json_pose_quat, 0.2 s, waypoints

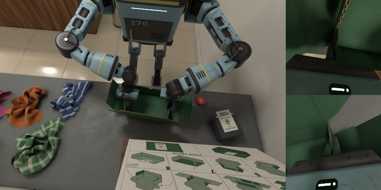R 528 -74 42, 53 -6 -85, -10 -100 1, 2. L 447 161 43, -20 2 -98, -10 -100 0, 2. Base. Camera 858 29 896, -44 -2 -90, -10 99 3
{"right": {"position": [0.528, -0.074, 0.042], "rotation": [0.016, 0.960, -0.045, 0.277], "gripper": 0.002}, "left": {"position": [0.447, 0.161, 0.043], "rotation": [0.006, -0.994, 0.049, 0.102], "gripper": 0.002}, "base": [0.000, 0.000, 0.000]}

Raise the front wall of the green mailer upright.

{"right": {"position": [0.521, -0.072, 0.036], "rotation": [0.022, 0.934, -0.044, 0.353], "gripper": 0.000}, "left": {"position": [0.451, 0.161, 0.039], "rotation": [0.012, -0.989, 0.048, 0.138], "gripper": 0.000}}
